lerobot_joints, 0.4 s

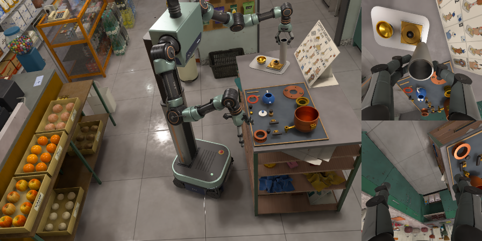R joints 14 28 110 29 -104 -81, 521 -350 1143, 29 0 -96, 0 100 0, 126, tips 0 -75 146, 12 74 147, -12 74 147. L joints 35 38 63 31 -102 158, 538 539 1107, 0 0 -100, 100 -9 0, 39, tips 0 28 145, 12 -28 146, -12 -28 147. Torso joints 945. Base. Camera 809 -1277 2268, -41 58 -70, 89 40 -19
{"right_j1.pos": 14.0, "right_j2.pos": 27.8, "right_j3.pos": 109.8, "right_j4.pos": 28.8, "right_j5.pos": -104.2, "right_j6.pos": -80.6, "right_grip.pos": 100, "right_thumb_x.pos": 0.0, "right_thumb_y.pos": -74.9, "right_thumb_z.pos": 145.6, "right_index_x.pos": 11.5, "right_index_y.pos": 73.7, "right_index_z.pos": 146.7, "right_middle_x.pos": -11.5, "right_middle_y.pos": 73.7, "right_middle_z.pos": 146.7, "left_j1.pos": 34.5, "left_j2.pos": 37.8, "left_j3.pos": 62.9, "left_j4.pos": 30.9, "left_j5.pos": -101.9, "left_j6.pos": 158.2, "left_grip.pos": 31, "left_thumb_x.pos": 0.0, "left_thumb_y.pos": 27.6, "left_thumb_z.pos": 145.2, "left_index_x.pos": 11.5, "left_index_y.pos": -27.7, "left_index_z.pos": 146.4, "left_middle_x.pos": -11.5, "left_middle_y.pos": -28.5, "left_middle_z.pos": 146.7, "t1.pos": 945.0, "forward.pos": 0.0, "left.pos": 0.0, "turn_left.pos": 0.0}

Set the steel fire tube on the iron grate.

{"right_j1.pos": 14.0, "right_j2.pos": 27.8, "right_j3.pos": 109.6, "right_j4.pos": 28.8, "right_j5.pos": -104.1, "right_j6.pos": -80.7, "right_grip.pos": 100, "right_thumb_x.pos": 0.0, "right_thumb_y.pos": -74.9, "right_thumb_z.pos": 145.6, "right_index_x.pos": 11.5, "right_index_y.pos": 73.6, "right_index_z.pos": 146.8, "right_middle_x.pos": -11.5, "right_middle_y.pos": 73.6, "right_middle_z.pos": 146.8, "left_j1.pos": 27.1, "left_j2.pos": 45.0, "left_j3.pos": 63.0, "left_j4.pos": 39.3, "left_j5.pos": -97.6, "left_j6.pos": 158.0, "left_grip.pos": 19, "left_thumb_x.pos": 0.0, "left_thumb_y.pos": 2.1, "left_thumb_z.pos": 135.7, "left_index_x.pos": 11.5, "left_index_y.pos": -9.1, "left_index_z.pos": 140.7, "left_middle_x.pos": -11.5, "left_middle_y.pos": -7.6, "left_middle_z.pos": 140.7, "t1.pos": 945.1, "forward.pos": -0.2, "left.pos": 0.1, "turn_left.pos": 0.0}
